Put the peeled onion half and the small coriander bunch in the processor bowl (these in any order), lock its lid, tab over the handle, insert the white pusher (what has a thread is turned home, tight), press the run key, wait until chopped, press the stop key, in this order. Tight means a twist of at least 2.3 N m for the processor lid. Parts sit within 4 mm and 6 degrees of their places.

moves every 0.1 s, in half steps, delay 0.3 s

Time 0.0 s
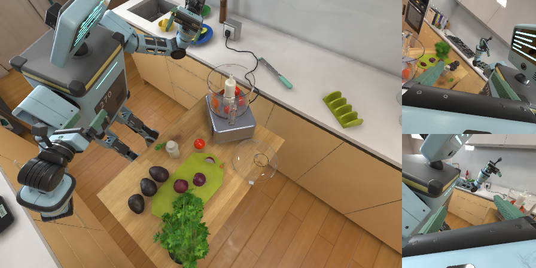C559 R411619342519515597594470486110e364678283 L478617437471510405411460523110e460680506

hold
B500502501
B501508503
B501516505
B501523507
B502528509
B502531510
B502532510
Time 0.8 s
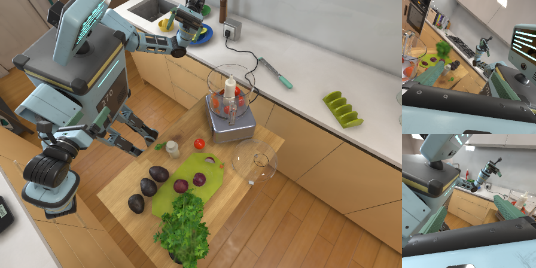C559 R413619346518515597595470487110e366678286 L479617442472510404411460522110e461680510

B502530509
B502526508
B502521507
B501514505
B500506502
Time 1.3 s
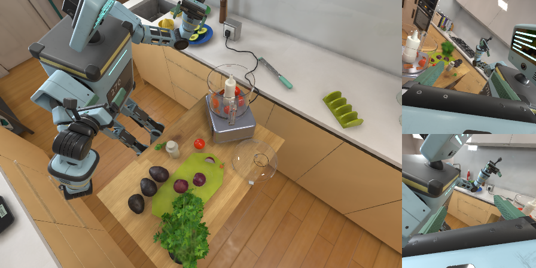C559 R422619364514515598595470491110e377678301 L484617463476510403410460518110e463680529

hold
hold
hold
hold
hold
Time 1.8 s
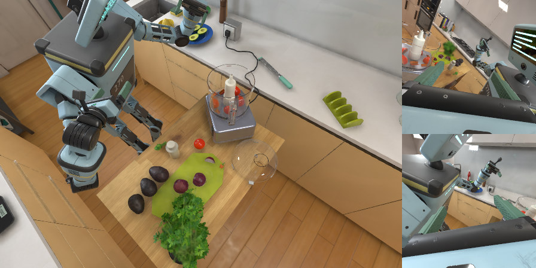C559 R425619370513515598595470492110e381678308 L486617469477510403410460517110e464680536

hold
hold
hold
hold
R506512500499504501460
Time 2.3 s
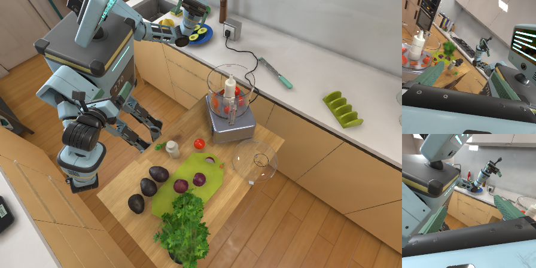C559 R424619369513515598595470492110e381678307 L486617468477510403410460517110e464680536

R514526500496508504460
R527548498493514507460
R537570496490520510465
R541586494489524512500
R541594492486526515500
R535598489486528517500
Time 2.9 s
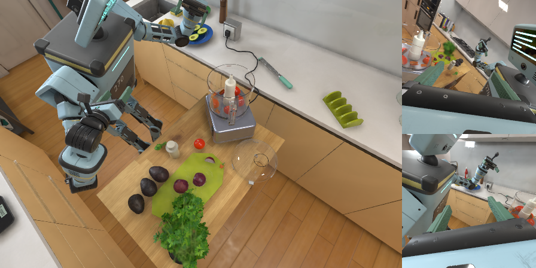C559 R428625369519518597595473487078e378680308 L486617468477510403410460517110e464680536

R529598486486530517500
R522596482486530517500
R513594480486528517500
R506594476486528517500
R499594475486528517500
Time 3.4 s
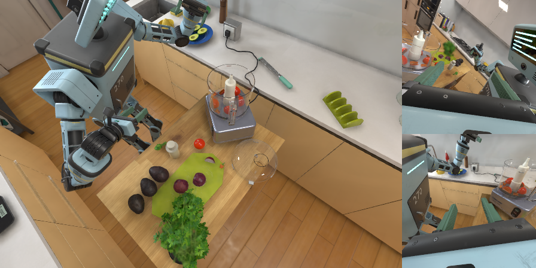C559 R437650366538533587593484466057e365689312 L486617468477510403410460517110e464680536

R491594472487528520500
R485590469488526522500
R482582469489524520500
R482574472489524517500
R484562476489520514500
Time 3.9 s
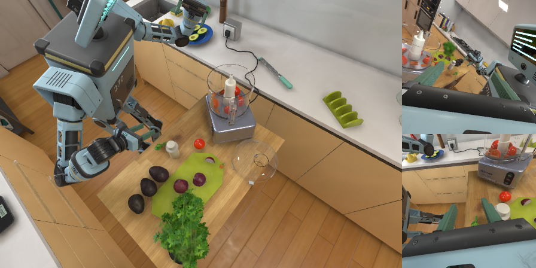C559 R438676360552550570582493444057e349696320 L486617468477510403410460517110e464680536

R487548482493514513500
R493532488496510507500
R496520493499506504500
R497508497
R499502499499500501500
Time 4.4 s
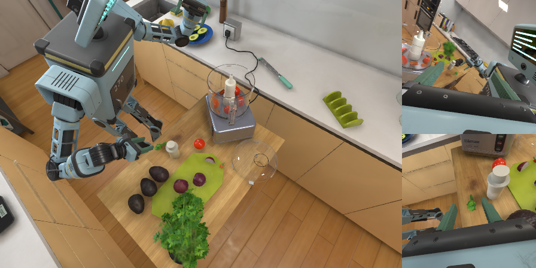C559 R434695353555563554571499429057e337698327 L486617468477510403410460517110e464680536

hold
hold
hold
R504508504
R510518510
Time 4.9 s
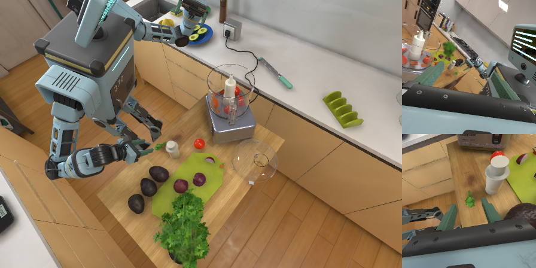C559 R433697352555565552569500427057e335698328 L486617468477510403410460517110e464680536

R516534518
R522548523
R523552525
R523550525e509524522
R519540521
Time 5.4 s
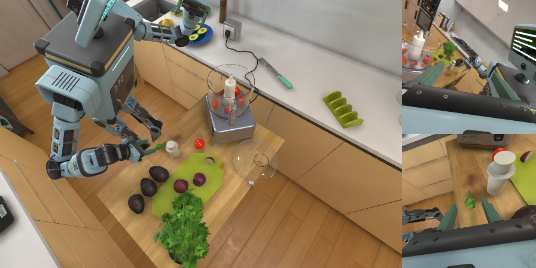C559 R436703355555565552569500428057e336699329 L486617468477510403410460517110e464680536

R515530514500502500497
R509520508
R506510505500500500497
hold
R500500500500500500497
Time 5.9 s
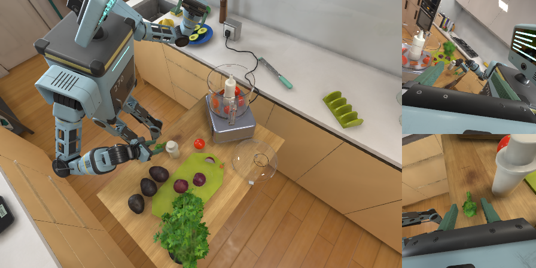C559 R441714360555565552569500427054e338704333 L486617468477510403410460517110e464680536

hold
R500500500500500500497
hold
R501500499500500500497
hold
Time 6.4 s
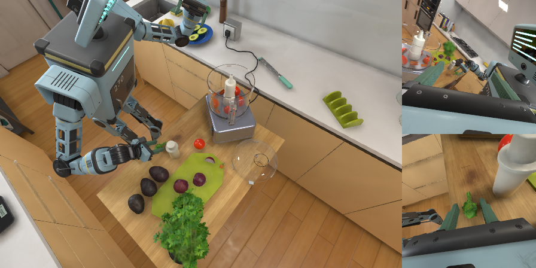C559 R441714361555565552569500427045e338705334 L486617468477510403410460517110e464680536

R500500500500500500497
hold
R500500500500500500497
hold
R500500500500500500497
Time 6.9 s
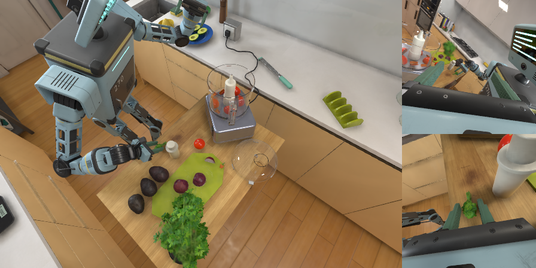C559 R441715361555565552569500427039e339705334 L486617468477510403410460517110e464680536

hold
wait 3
R499488499
R497470497
R500442497
R506422500497498503500
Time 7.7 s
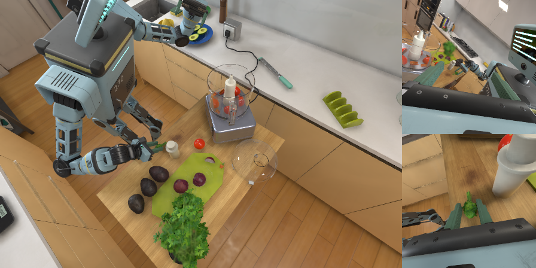C559 R441714361555565552569500427034e339705334 L486617468477510403410460517110e464680536

R519410506495496506500
R532410513493496507500
R537420516493496507500e591432424
R537430516493496507500e577410424
R533436515493496507500e569408438
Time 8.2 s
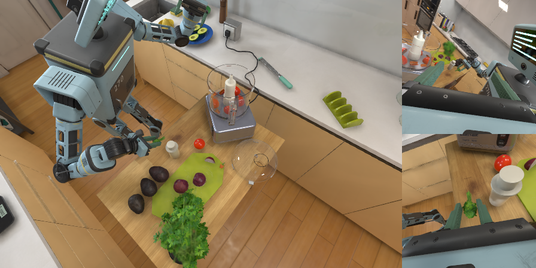C559 R443698361553567551570500428034e348699323 L485617468477510403410460517110e464680536

R533438512495498506500e575432464
R534442513495498506500
R536442514495498506500
R540438519493498507500
R546436521492500509500
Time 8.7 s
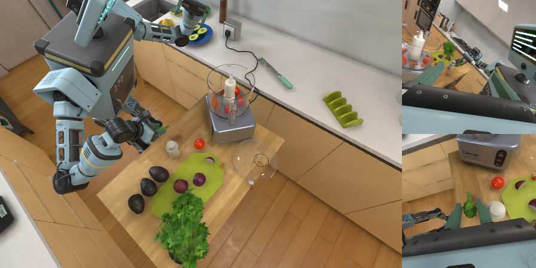C559 R453679364547574548571500430034e370678306 L485617468477510403410460517110e464680536

R555432524489502509500
R563430526488502510500
R569432532486504512500e609418536
R572434534488506513500e586394531
R573438533488510513500e572384534
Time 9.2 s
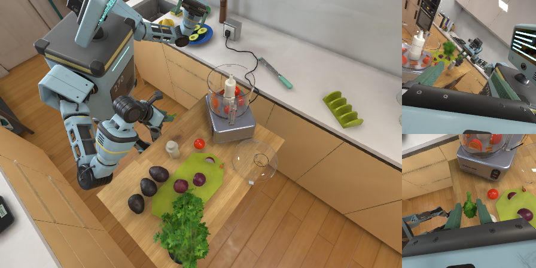C559 R464662369540581542572500430034e399669310 L486617468477510403410460517110e464680536

R578444534488510513500e565384545
R583452537486512515500e560386556
R589458540486512515500e558392573
R589468540488510513500e557416589
R586476540489508512500e553432599
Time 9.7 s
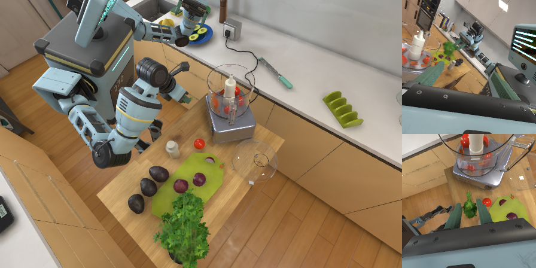C559 R484645378531591529567501426034e423642320 L486617468477510403410460517110e464680536

R580492537489506512500e543440601
R573506533490504510500e540464601
R566516529493502507500e533482597
R555540524495502506500e527506577
R539554517e520518543
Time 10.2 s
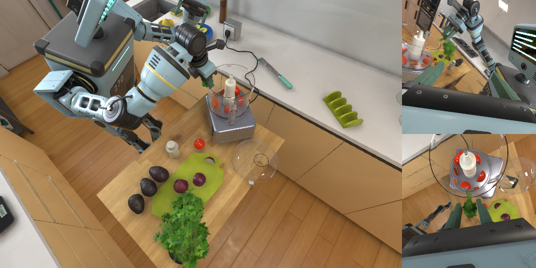C559 R507638388519597515560501420034e438619345 L486617468477510403410460517110e464680536

R524580509499500501500e513542507
R511580505
R506584503
R504566504
R501550501
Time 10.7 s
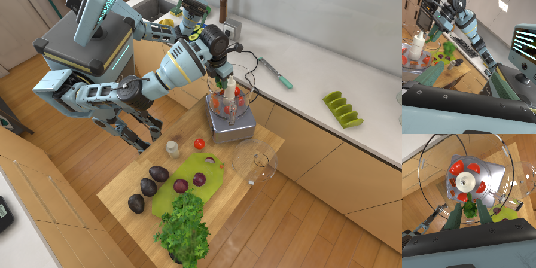C559 R519648394514598510559500419035e444621361 L486617469477510403410461517110e463680536

R501532501
hold
R500504500
hold
hold
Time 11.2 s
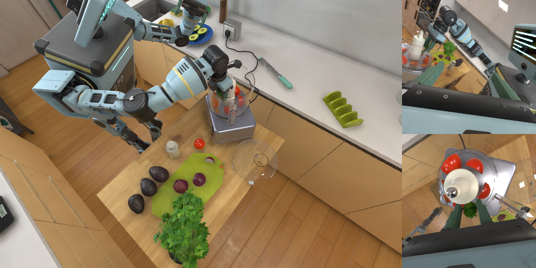C559 R520664395514598510559500419034e445630357 L486617468477510403410460517110e464680536

R500500500500500500520
hold
hold
hold
hold
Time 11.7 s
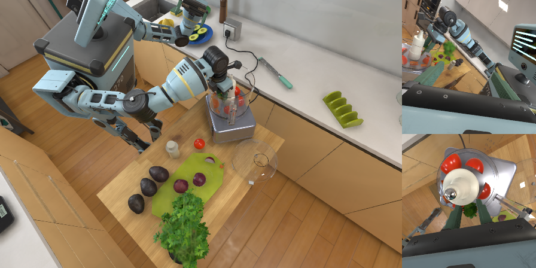C559 R520665395514598510559500419037e445631357 L486617468477510403410460517110e464680536

hold
R499486499
R499470499
R497444497
R496424496500502500500
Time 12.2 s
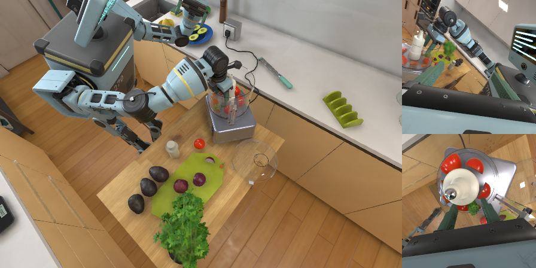C559 R520665395514598510559500419054e445631357 L486617468477510403410460517110e464680536

R493414490501504499500
R487418482503508497500
R480436465507514493500
R474458451508518488532
R471486437508522486500
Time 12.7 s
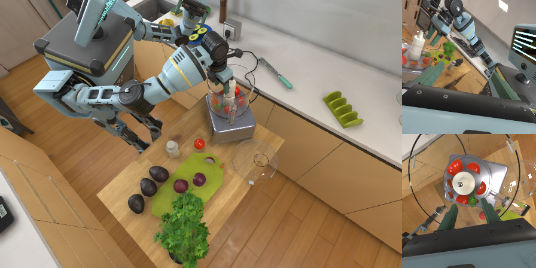C559 R519650393515598510558500419054e444622360 L486617468477510403410460517110e464680536

R468508429508526483500
R468530426509526481500
R468542423509526481500
R469554425508526483500
R469562425505524483500
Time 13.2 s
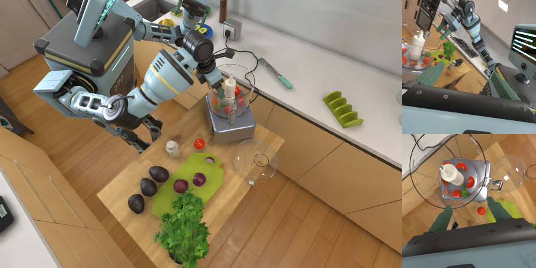C559 R512641380528595513542499409087e436622340 L486617468477510403410460517110e464680536

R469570425504524481500
R469570425504524481500
R468570426504524481500
R467568427504524481500
R464570428501526482500
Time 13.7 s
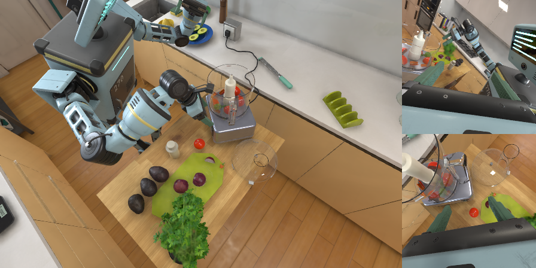C559 R504656359548587509519499402086e417636315 L486617468477510403410460517110e464680536

R462570429499526480500
R461570431499526480500
R461570431498526482500
R463566435497526483500
R466558443498524484500
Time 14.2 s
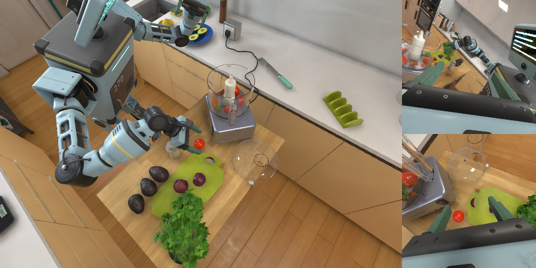C559 R494675339564577497495500400086e394647303 L486617468477510403410460517110e464680536

R470548453498518487500
R476538464497514489500
R485526475498510493500
R491516486498506496500e493494499
Re499494499
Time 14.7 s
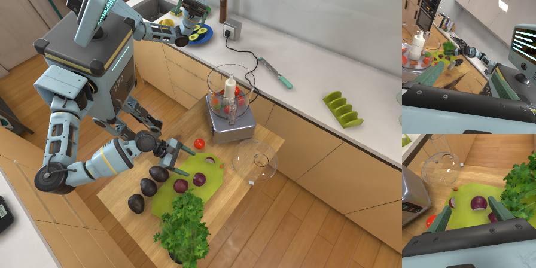C559 R484691323572566481474500403086e376652299 L486617468477510403410460517110e464680536

R499502499
hold
hold
hold
R507508498
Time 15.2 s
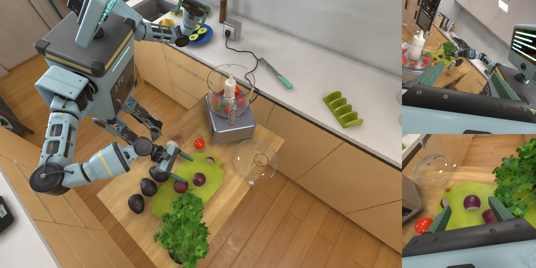C559 R482695319574563476469500405086e373652299 L486617468477510403410460517110e464680536

R514520494
R525538491
R534552488500502500500
R535558489
R535554489
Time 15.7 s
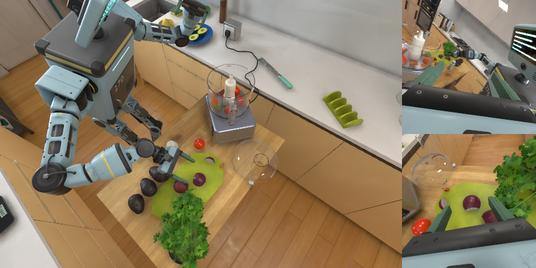C559 R484698318574563476469500405086e374653299 L486617468477510403410460517110e464680536

R528544491
R521534492500500500495
R513520495
R507512498500500500495
R501504499500500500495
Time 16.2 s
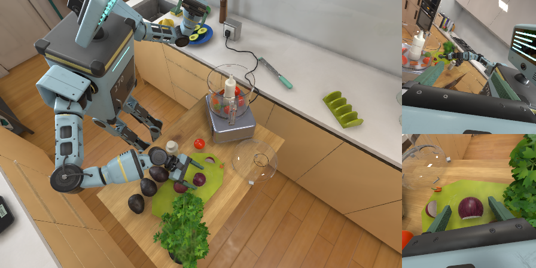C559 R493712315573563475468500405086e382660301 L486617468477510403410460517110e464680536

R501500499
R501500499500500500495
R500500500
R500500500500500500495
hold
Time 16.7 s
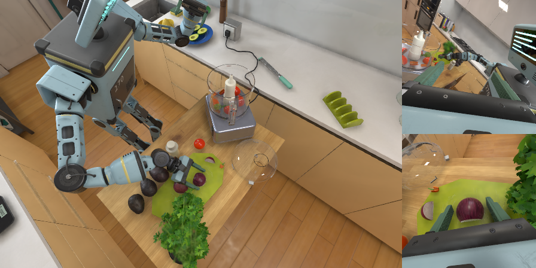C559 R494714315574563475468500405071e384661302 L486617468477510403410460517110e464680536

R500500500500500500495
hold
R500500500500500500495
hold
R500500500500500500495
